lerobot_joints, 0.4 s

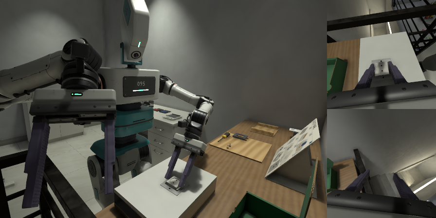R joints 87 71 -67 107 -122 91 60, 553 -457 1119, 56 -32 -76, -50 -87 0, 88. L joints 69 20 -81 91 -97 60 -22, 460 -88 901, 2 -56 -83, -100 -3 0, 53. Torso joints 390. Base. Camera 784 -521 1296, -66 72 -23, 73 68 4
{"right_j1.pos": 86.5, "right_j2.pos": 70.5, "right_j3.pos": -66.7, "right_j4.pos": 106.8, "right_j5.pos": -121.5, "right_j6.pos": 90.9, "right_j7.pos": 60.1, "right_grip.pos": 69, "left_j1.pos": 69.4, "left_j2.pos": 20.3, "left_j3.pos": -81.2, "left_j4.pos": 91.1, "left_j5.pos": -96.9, "left_j6.pos": 59.6, "left_j7.pos": -22.4, "left_grip.pos": 41, "t1.pos": 390.5, "forward.pos": 0.0, "left.pos": 0.0, "turn_left.pos": 0.0}

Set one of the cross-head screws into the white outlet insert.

{"right_j1.pos": 86.5, "right_j2.pos": 70.6, "right_j3.pos": -66.7, "right_j4.pos": 106.9, "right_j5.pos": -121.5, "right_j6.pos": 90.9, "right_j7.pos": 60.1, "right_grip.pos": 69, "left_j1.pos": 70.6, "left_j2.pos": 20.5, "left_j3.pos": -80.5, "left_j4.pos": 91.8, "left_j5.pos": -96.0, "left_j6.pos": 60.8, "left_j7.pos": -21.6, "left_grip.pos": 18, "t1.pos": 390.6, "forward.pos": 0.0, "left.pos": 0.0, "turn_left.pos": 0.0}
